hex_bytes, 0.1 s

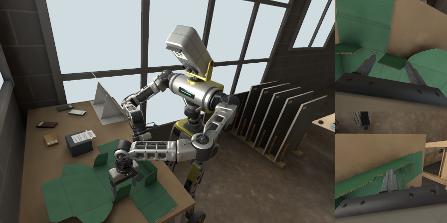R -52 646 687, 31 87 -38, 56 -49 -67, 0. L -126 667 510, -1 100 -1, -77 -1 -64, 81. Base. Camera 736, 4 48 88, 100 -8 0

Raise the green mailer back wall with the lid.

800800800800800800FFF7FF7967C080080080045D800800800
